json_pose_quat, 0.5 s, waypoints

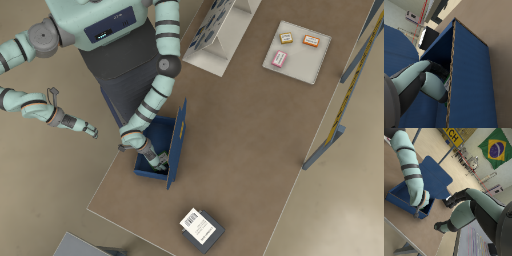R 428 -241 1114, 11 9 -99, 76 64 14, 50, tips 13 8 104, 17 70 105, 4 71 105. L 552 -79 797, -3 26 -96, -99 -11 0, 46, tips 13 -11 105, 18 -69 106, 3 -69 105. Base. Camera 988 -50 2422, -29 9 -95, 47 88 -6
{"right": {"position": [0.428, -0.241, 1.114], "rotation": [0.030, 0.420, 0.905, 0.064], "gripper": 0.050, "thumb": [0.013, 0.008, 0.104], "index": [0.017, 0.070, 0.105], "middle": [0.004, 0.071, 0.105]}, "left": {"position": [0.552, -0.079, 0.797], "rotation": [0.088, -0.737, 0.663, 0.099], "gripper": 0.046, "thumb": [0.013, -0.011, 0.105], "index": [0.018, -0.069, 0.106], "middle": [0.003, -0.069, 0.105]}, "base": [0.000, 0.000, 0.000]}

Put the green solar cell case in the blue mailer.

{"right": {"rotation": [0.031, 0.420, 0.905, 0.064], "middle": [0.004, 0.070, 0.105]}, "left": {"position": [0.552, -0.079, 0.798], "gripper": 0.053, "thumb": [0.013, -0.007, 0.105], "index": [0.018, -0.073, 0.105], "middle": [0.003, -0.073, 0.105]}}
